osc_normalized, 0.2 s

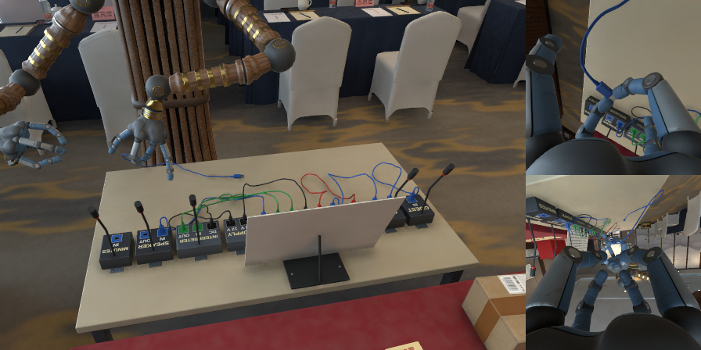R 524 -363 221, 9 93 -35, -60 33 73, 38, tips 0 -29 179, 29 0 179, 0 29 179, -29 0 179. L 562 -102 158, 12 -35 -93, -87 42 -27, 5, tips 0 12 161, 115 0 177, 0 -13 160, -116 0 177. Base. Camera 1773 102 965, -79 15 -60, 19 98 0

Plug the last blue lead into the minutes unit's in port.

[-0.006, 0.241, -0.012, 0.088, -0.003, 0.001, 0.62, 0.000, 0.000, 0.000, 0.000, 0.000, 0.000, 0.000, 0.000, 0.000, 0.000, 0.000, 0.000, -0.053, 0.061, 0.035, -0.115, 0.053, 0.179, 1.00, 0.000, 0.000, 0.000, 0.000, 0.000, 0.000, 0.000, 0.000, 0.000, 0.000, 0.000, 0.000, 0.000, 0.000, 0.000]
